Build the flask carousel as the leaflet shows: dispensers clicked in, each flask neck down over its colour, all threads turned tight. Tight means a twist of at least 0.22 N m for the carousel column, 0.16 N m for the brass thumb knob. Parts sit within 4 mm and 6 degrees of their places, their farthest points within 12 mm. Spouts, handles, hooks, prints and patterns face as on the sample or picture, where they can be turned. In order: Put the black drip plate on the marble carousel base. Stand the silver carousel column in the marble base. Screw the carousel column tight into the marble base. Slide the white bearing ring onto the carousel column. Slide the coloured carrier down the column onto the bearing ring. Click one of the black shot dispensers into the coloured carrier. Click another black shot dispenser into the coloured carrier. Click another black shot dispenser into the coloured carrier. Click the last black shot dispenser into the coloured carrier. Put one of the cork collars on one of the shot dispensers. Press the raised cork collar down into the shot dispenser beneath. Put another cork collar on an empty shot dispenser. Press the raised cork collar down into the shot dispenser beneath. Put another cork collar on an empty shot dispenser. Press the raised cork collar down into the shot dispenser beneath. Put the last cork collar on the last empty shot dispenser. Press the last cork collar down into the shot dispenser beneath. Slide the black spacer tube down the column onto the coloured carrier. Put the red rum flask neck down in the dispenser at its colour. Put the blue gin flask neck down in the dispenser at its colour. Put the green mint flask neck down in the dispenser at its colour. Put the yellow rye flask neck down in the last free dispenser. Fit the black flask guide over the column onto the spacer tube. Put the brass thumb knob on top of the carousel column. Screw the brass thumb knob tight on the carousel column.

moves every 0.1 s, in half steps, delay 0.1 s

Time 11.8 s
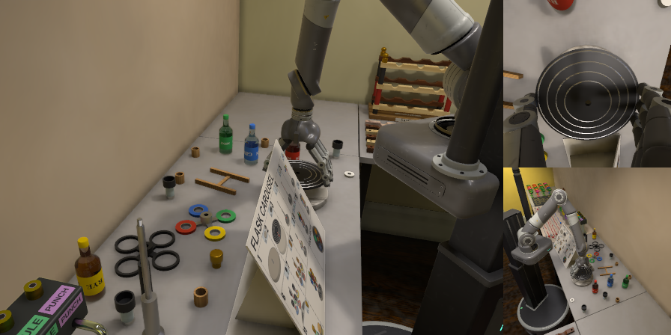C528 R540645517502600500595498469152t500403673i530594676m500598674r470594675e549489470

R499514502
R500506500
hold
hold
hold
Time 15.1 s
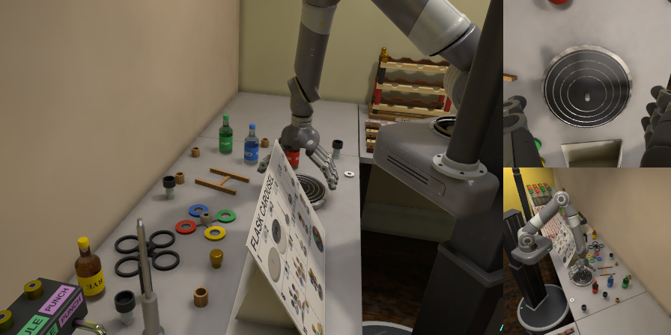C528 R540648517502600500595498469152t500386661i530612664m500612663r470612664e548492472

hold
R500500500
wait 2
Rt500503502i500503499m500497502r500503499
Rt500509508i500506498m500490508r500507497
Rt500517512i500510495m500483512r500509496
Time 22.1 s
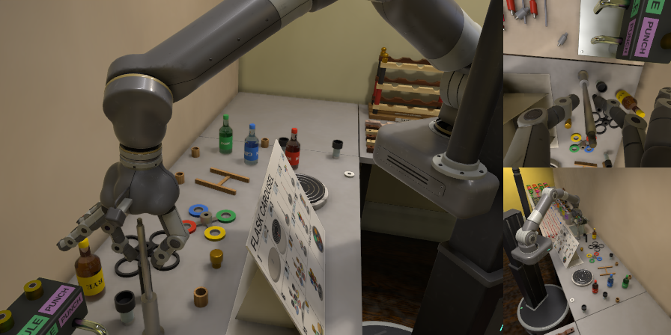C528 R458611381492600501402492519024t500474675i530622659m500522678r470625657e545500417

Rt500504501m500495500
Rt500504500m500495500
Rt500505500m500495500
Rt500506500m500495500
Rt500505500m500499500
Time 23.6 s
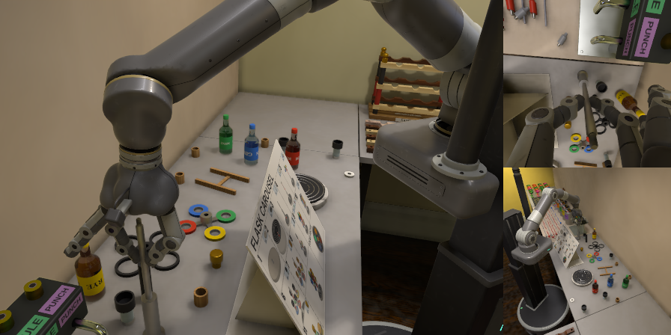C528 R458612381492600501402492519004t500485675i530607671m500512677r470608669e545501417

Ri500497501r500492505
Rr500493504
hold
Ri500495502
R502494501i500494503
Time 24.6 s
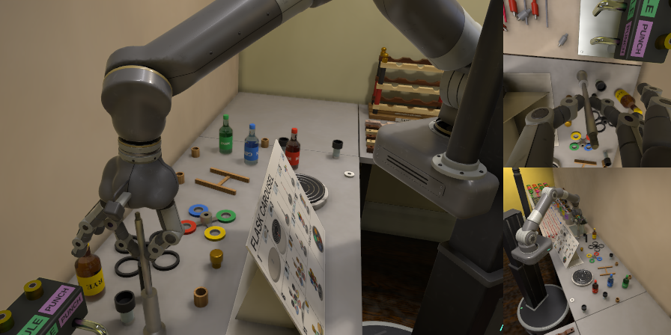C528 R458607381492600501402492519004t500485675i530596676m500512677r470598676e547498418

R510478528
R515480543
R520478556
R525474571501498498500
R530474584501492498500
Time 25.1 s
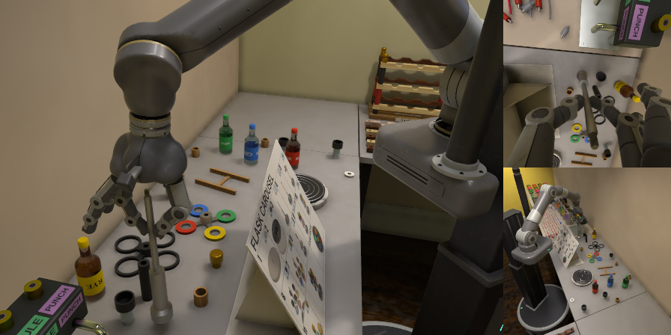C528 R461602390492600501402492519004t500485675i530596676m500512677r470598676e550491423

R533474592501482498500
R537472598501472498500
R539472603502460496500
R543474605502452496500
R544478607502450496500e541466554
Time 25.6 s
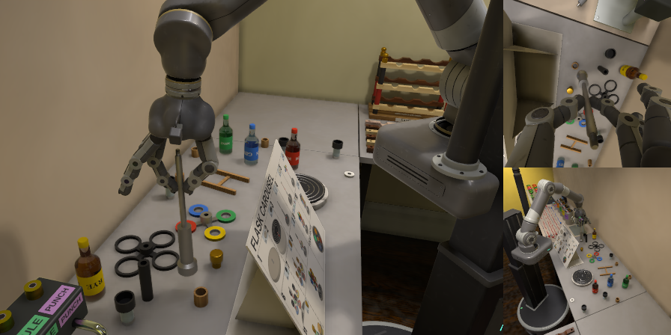C528 R471595416493600500400493497004t500485675i530596676m500512677r470598676e559478439

R547478611502450496500
R550478610502448496500
R550478610502448496500
R552480610502448496500
R553482607500448496500
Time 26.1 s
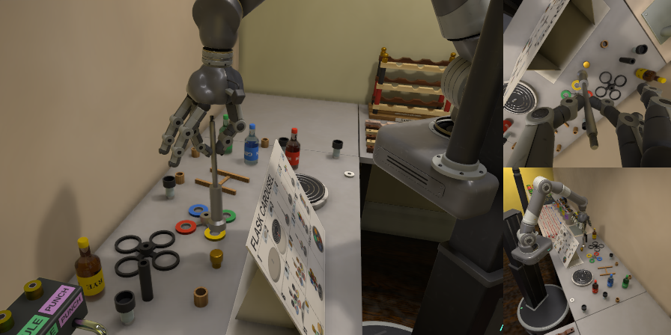C528 R484590446495600498414495449004t500485675i530596676m500512677r470598676e572469454

R555484607499448497500
R558486606499448497500
R563486604501448498500
R564488602501448498500
R566490601499448497500
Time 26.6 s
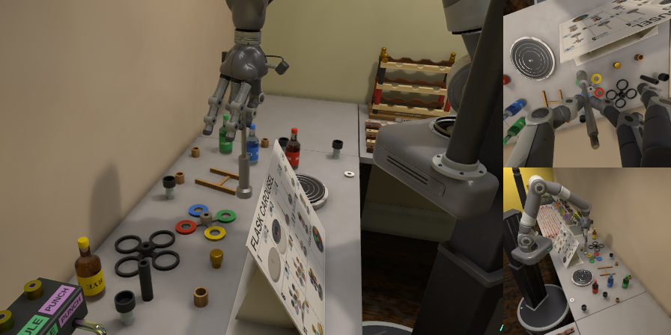C528 R500586476498600495449495414004t500485675i530596676m500512677r470598676e584465464

R570494598498448499500
R570498592500450500500
R570500581500454500500
R566502571498458499500
R563506561498464499500
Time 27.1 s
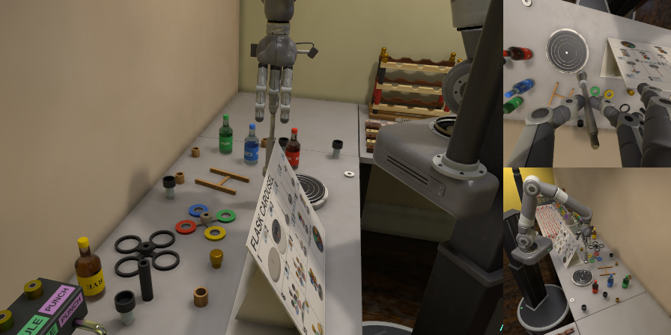C528 R521585504500600493499493400004t500485675i530596676m500512677r470598676e595462471

R563508552500474500500
R558510542500482500500
R552514530501488498500
R544516520501494498500
R530516510
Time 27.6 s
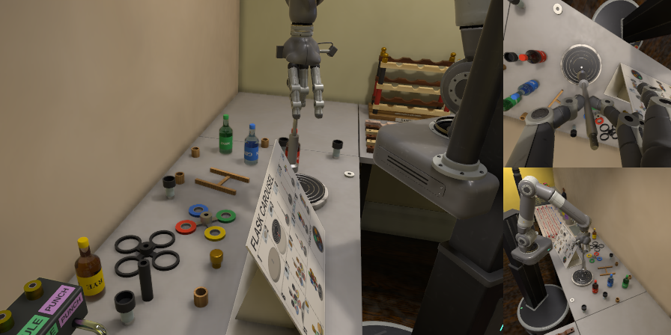C528 R536589515502600492519492402004t500485675i530596676m500512677r470598676e598462473

R520516504500498500500
R508524501
R502526501
R500520500
R501510498
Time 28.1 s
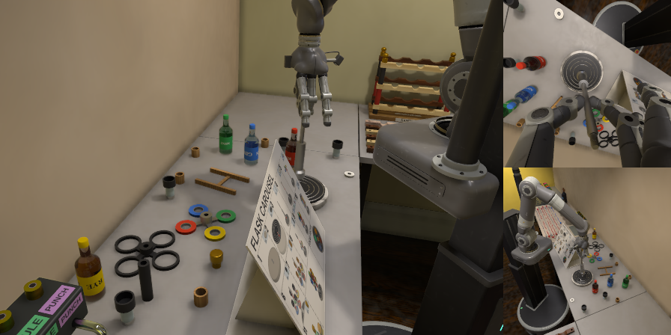C528 R540595517502600492521492403004t500485675i530596676m500512677r470598676e598463475

R501502498
hold
hold
hold
hold
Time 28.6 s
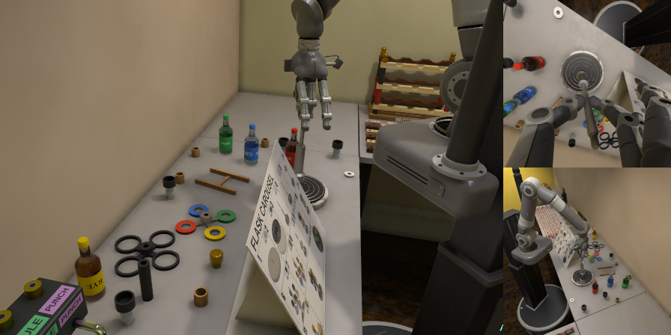C528 R540597517502600492521492403004t500485675i530596676m500512677r470598676e597463476

R500498500
R500500500e493500495
hold
hold
hold
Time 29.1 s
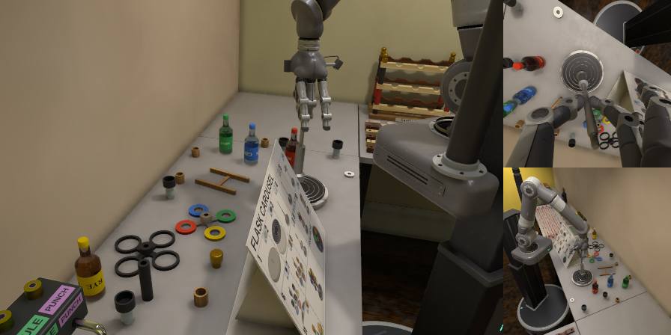C528 R540597517502600492521492403004t500485675i530596676m500512677r470598676e596463475

R499500502498500499500
R497506503496500500500
R498508504
R501508503
R500506500
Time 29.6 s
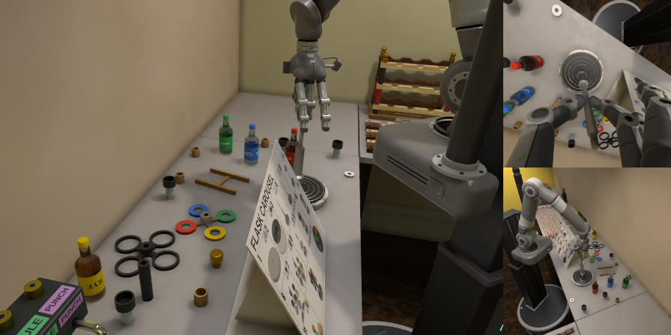C528 R540599518502599490521490403004t500485675i530596676m500512677r470598676e595464478

R501506498
R501510498
R501514498
R501516498498500499500t500536478i500499500
R503518499t500537477
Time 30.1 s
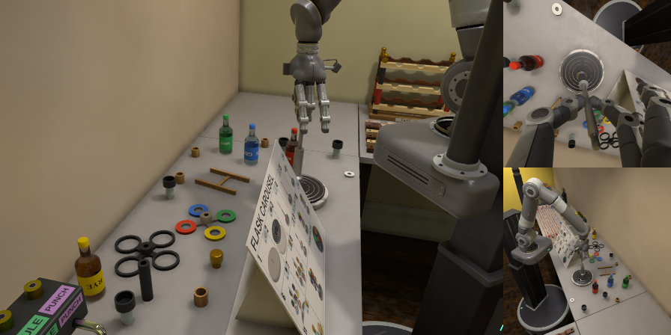C528 R540600518502600490521490403003t500485674i530596676m500512677r470598676e594464478

hold
hold
hold
R501512498
R503506499
R503498499
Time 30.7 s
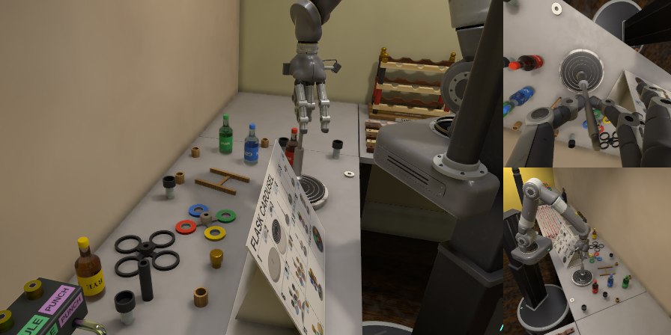C528 R540600518502599490521490403003t500485674i530595676m500512677r470598676e594464478

R502492496
R501488498
R500484500
R500488500
R500494500
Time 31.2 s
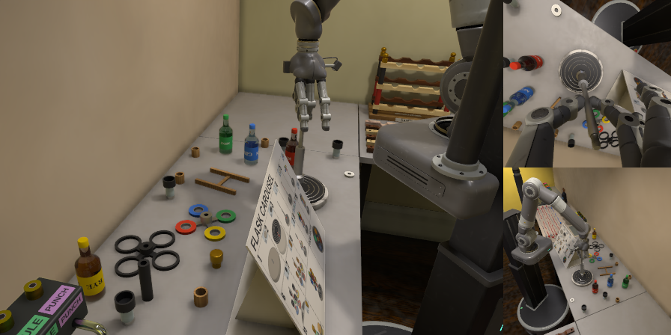C528 R540598517502599490521489403004t500485674i530595676m500512677r470598676e595464477

hold
hold
R502502501498500499500
R501506503496500498500
R501508503
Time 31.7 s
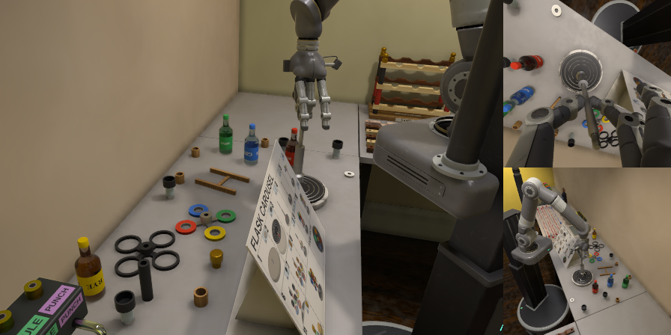C528 R540598517502599489521489403004t500485674i530595676m500512677r470598676e595464477

R500508500
R501508498
R500506500
R502510501
R503514499
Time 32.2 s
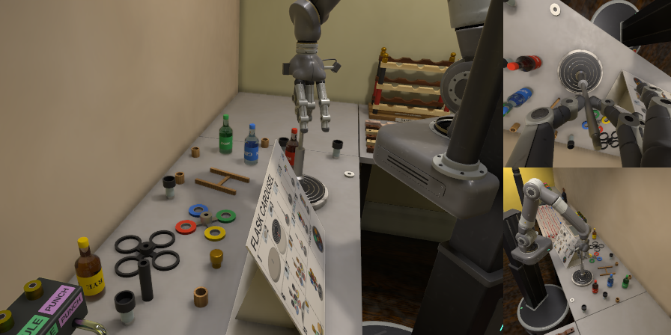C528 R540600518503599488521488403003t500485674i530595676m500512677r470598676e594465479

R501516498
R501518498
hold
R503518497
hold
hold
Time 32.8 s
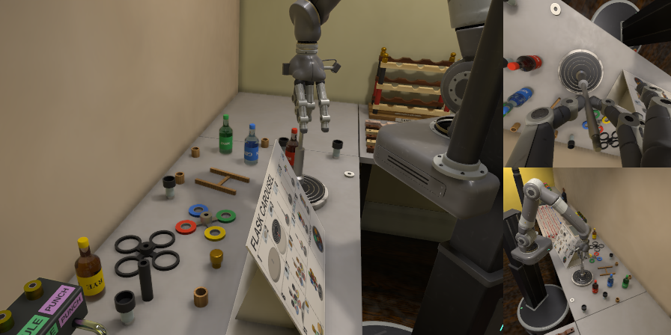C528 R540600518502599488521488403003t500486674i530595676m500513677r470598676e594465479

hold
R503516499
R503512499
R503510497
R502506496
R501504498
R501502498
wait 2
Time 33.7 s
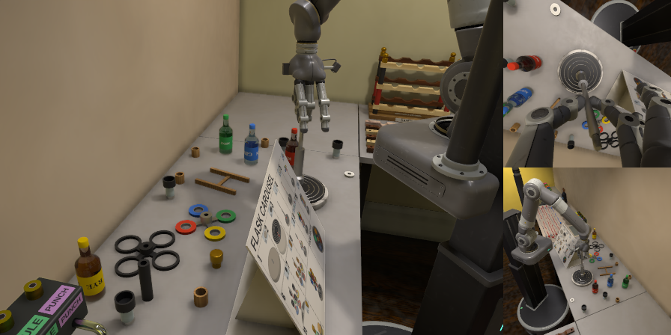C528 R540600518503599488521488403003t500485674i530595676m500512677r470598676e594465479

R500500500
R497500503
R497500503
R501498503
R503496503
hold
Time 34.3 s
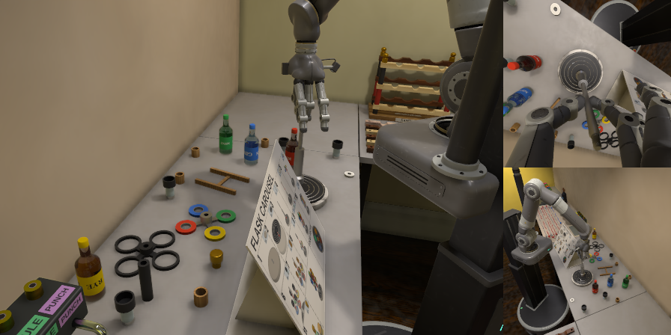C528 R540600518503599488521487403003t500485674i530595676m500512677r470598676e594465479

R503494499
R503496499
R503498499
R502502501
R500502500
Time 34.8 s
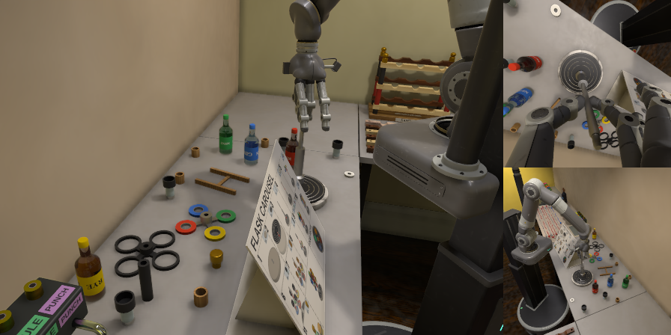C528 R540599518503599488521488403004t500485674i530595676m500512678r470598676e594465479

R501502498
hold
R498502499
R498502499
R502498496
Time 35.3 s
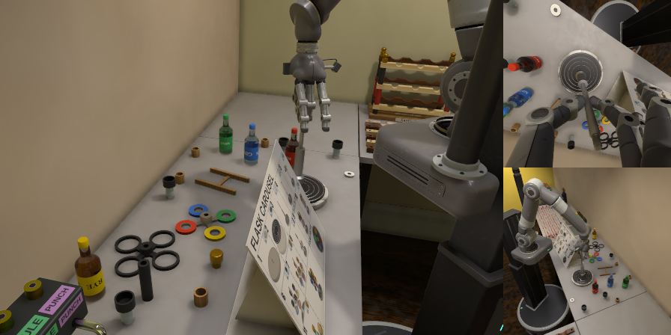C528 R540600518503599488521488403003t500485674i530595676m500512677r470598676e594465479

hold
R501498498
R498496499
R496496500
R498500499
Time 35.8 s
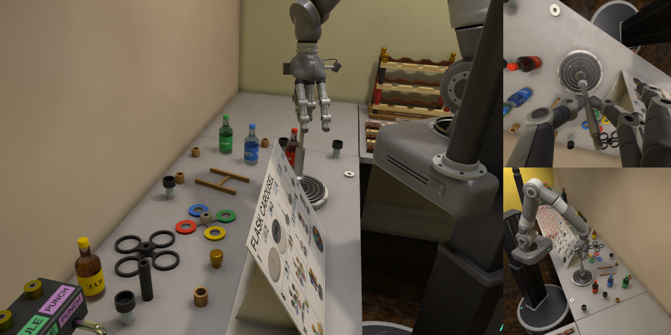C528 R540600518503599488521488403004t500485674i530595676m500512678r470598676e594464479

R500502500
R500502500
R503502499
R503500499
R498498499
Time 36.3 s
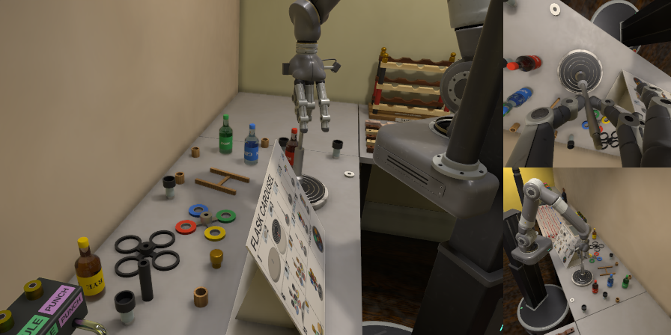C528 R540600518503599488521488403003t500485674i530595676m500512678r470598676e594465479

hold
R497498503
R498496504
R499498502
R501500498
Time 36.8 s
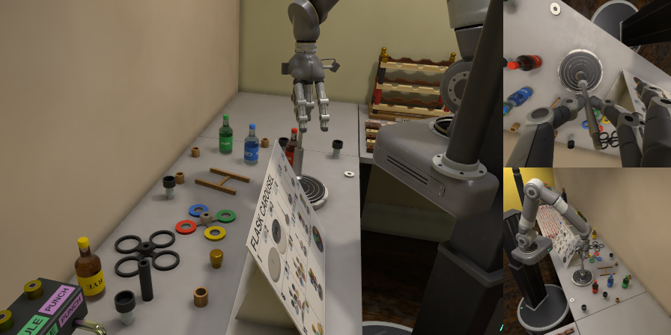C528 R539600518503599488521487403004t500485674i530595676m500512678r470598676e594465479

R501502498
R501502498
R503502499
R502500501
R500498504
hold
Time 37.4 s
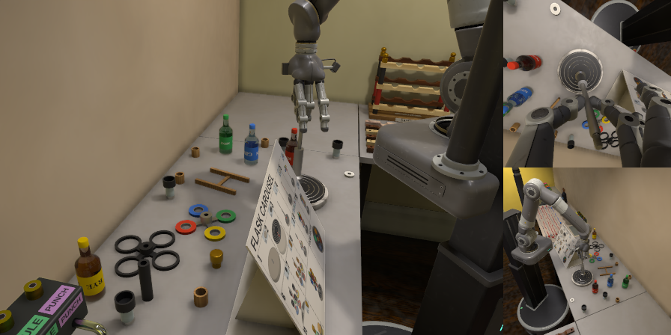C528 R539600518503599488521488403003t500485674i530595676m500512678r470598676e594465479

R501496503
R501496503
R501498503
R500502500
hold
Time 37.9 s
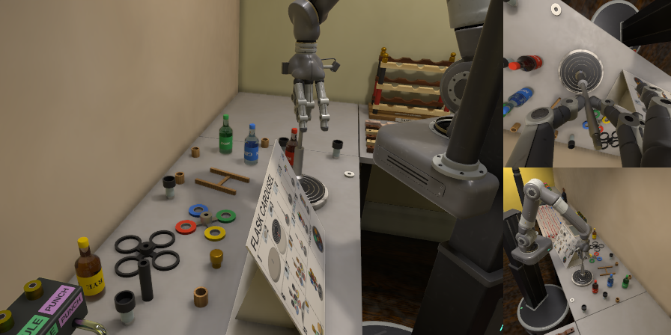C528 R539600519503599488521487403003t500485674i530595676m500512678r470598676e594465480

R501502498
R501502498
R502500501
R504498502
hold
R503496499
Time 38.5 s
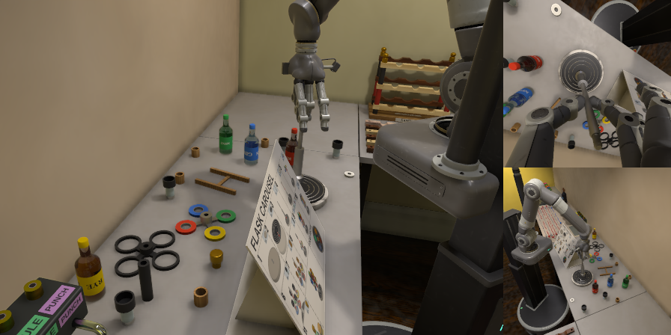C528 R540600519503599488521488403003t500485674i530595676m500512678r470598676e594465480

R503496499
R502498501
R500500500
R500502500
hold
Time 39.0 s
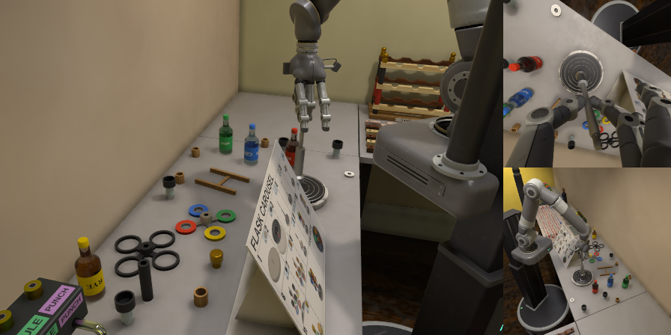C528 R540600519503599488521488403003t500485674i530595676m500512678r470598676e594465480

R501502498
hold
R501498498
R502498496
R503496499
R501494498
R501498498
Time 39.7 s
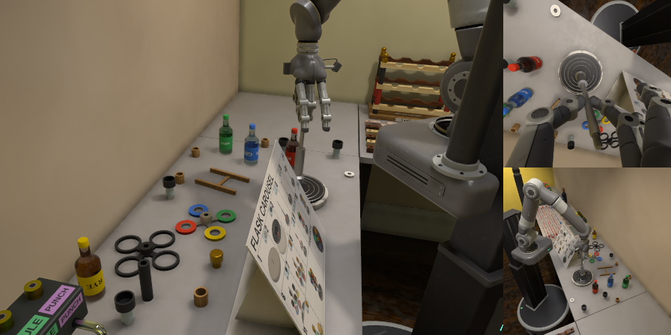C528 R540599518503599488521488403004t500485674i530595676m500512678r470598676e595464479

hold
R500502500
R500502500
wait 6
R498500499
R501498498
hold
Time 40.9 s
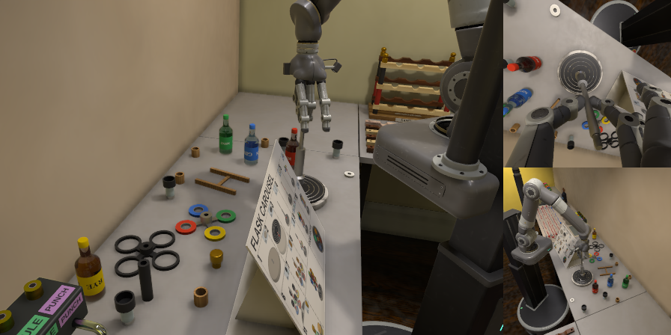C528 R540600518503599488521488403003t500485674i530595676m500512678r470598676e594465479

R500500500
R500502500
hold
hold
R496500498
R498498499
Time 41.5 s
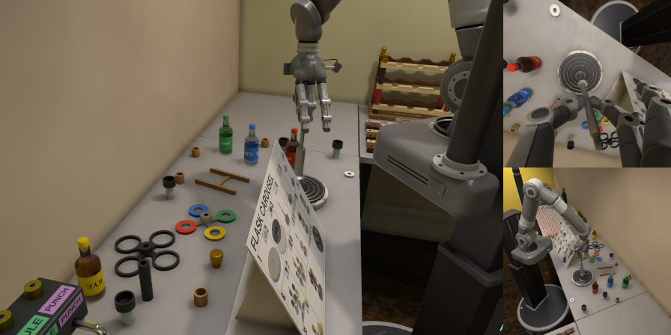C528 R540600517503599488521488403003t500485674i530595676m500512678r470598676e594464479

R500500500
hold
R501502498
hold
R498502499
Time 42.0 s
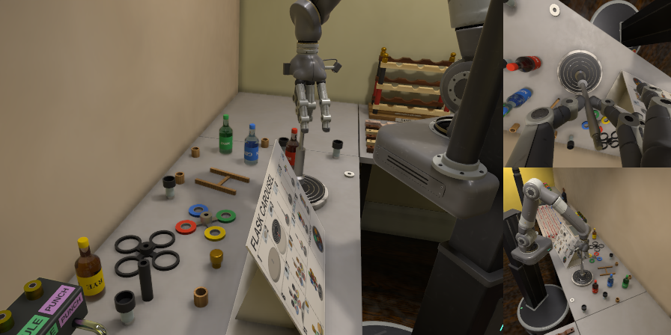C528 R540600517503599488521488403003t500485674i530595676m500512678r470598676e594464479

R498500499
hold
hold
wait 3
R497500501
R496498500
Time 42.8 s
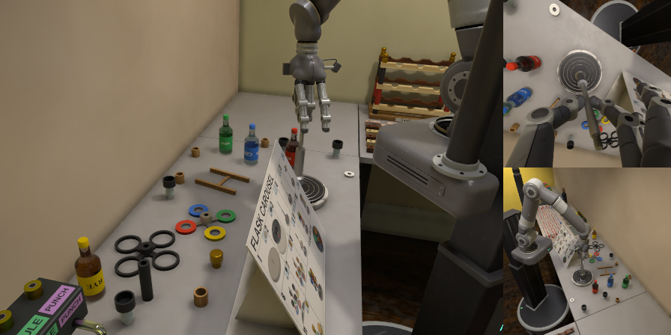C528 R540600517503599488521488403003t500485674i530595676m500512678r470598676e594465479

R496498500
R497496501
R499496502
R499498502
R500500500
